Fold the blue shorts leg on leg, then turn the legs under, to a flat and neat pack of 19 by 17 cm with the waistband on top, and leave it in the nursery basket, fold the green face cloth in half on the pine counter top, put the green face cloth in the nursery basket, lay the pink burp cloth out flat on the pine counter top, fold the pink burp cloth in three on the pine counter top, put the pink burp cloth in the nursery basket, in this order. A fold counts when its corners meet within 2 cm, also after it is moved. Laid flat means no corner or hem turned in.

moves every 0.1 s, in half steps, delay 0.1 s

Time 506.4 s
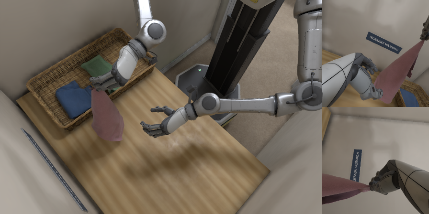C562 R461666353413546480506470405000t518546635i527555636m506551635r489552632e492621472 L501714349423550539545500589054t513485634i525415635m507415635r488414631e638678356

R498498501501482518500t502518493
R498500501501484518500t502518493
R498500501500486516500t502518493
R500500500500486515500t502518493
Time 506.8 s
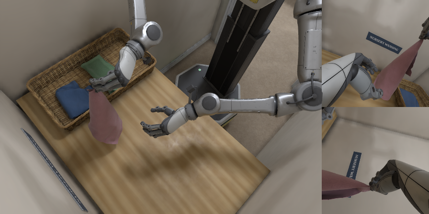C562 R461666352411534470521472406000t518546635i527555636m506551635r489552632e490622474 L501714349423550539545500589054t513485634i525415635m507415635r488414631e638678356

R498498501500486515500t502518493
R499500502501488512500t502518493
R499500502501488510500t502518493
R499498502500492508500t502518493
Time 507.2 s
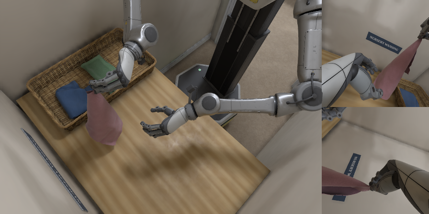C562 R460666351411524461533476409000t518546635i527555636m506551635r489552632e489624475 L501714349423550539545500589054t513485634i525415635m507415635r488414631e638678356

Rt502518493
R501498504501498502500t502518493
Rt502518493
R501496504t502518493
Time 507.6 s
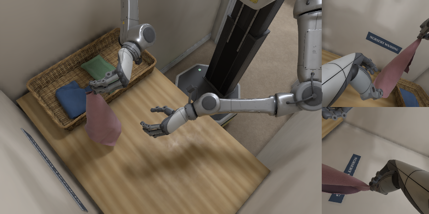C562 R460667351412521458537478410000t518546635i527555636m506551635r489552632e488625476 L501714349423550539545500589054t513485634i525415635m507415635r488414631e638678356

Rt502518493
Rt502518493
Rt502518493
Rt502518493
